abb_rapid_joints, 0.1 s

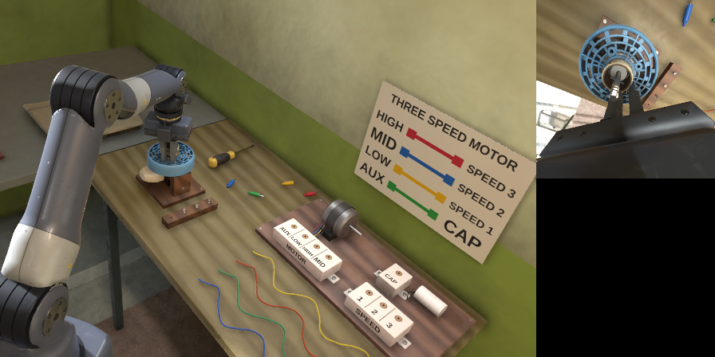R joints 6 43 59 0 76 -10, 612 -58 125, 2 -1 -100, 7 -100 1, 13. Torso joints 411. Base. Camera -387 -394 869, 80 5 -60, 17 -98 14
MoveAbsJ [5.9,43.4,59.2,-0.3,76.1,-10.0], vmax, fine, tool0;
g_MoveTo 12.9;
Set_torso [411.1];
Set_base [0.0,0.0,0.0];

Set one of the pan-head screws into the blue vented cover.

MoveAbsJ [5.9,43.0,59.9,-0.3,76.0,-10.0], vmax, fine, tool0;
g_MoveTo 22.4;
